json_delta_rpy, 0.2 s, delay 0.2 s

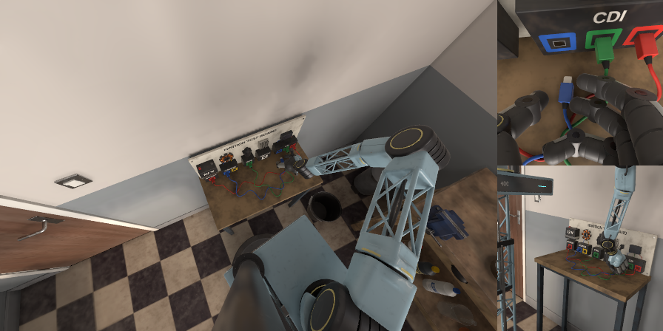R 471 548 24, 16 55 -82, 95 -31 -2, 28, tips 0 -55 176, 30 4 174, 0 -4 167, -30 -25 123. Base. Head 56 66. Camera -27 253 1132, 23 34 -91, 83 -56 0

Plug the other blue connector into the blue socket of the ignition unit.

{"arm": {"grip": 0.18, "index": {"index_x": 0.0, "index_y": -0.7, "index_z": -1.7}}}
